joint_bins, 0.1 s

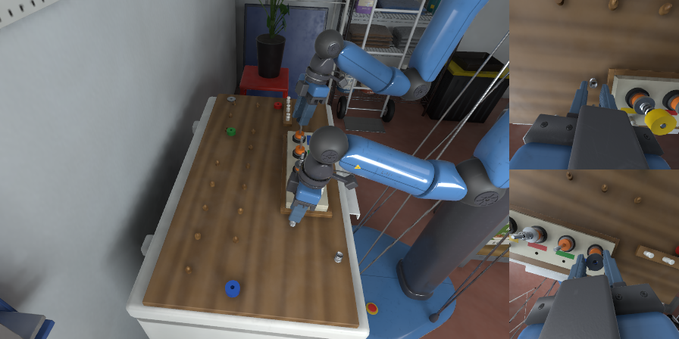R joints -13 2 118 4 -107 -13, 461 -111 138, 21 11 -97, 47 -88 0, 34. L joints -1 0 108 1 -99 -6, 469 208 70, 17 -2 -99, -11 -99 0, 25. Torso joints 775. Base. Camera 541 684 654, 5 -72 -69, -100 -10 2

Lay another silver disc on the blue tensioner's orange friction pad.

128 128 127 128 130 128 75 128 128 128 128 128 128 69 128 128 128 128
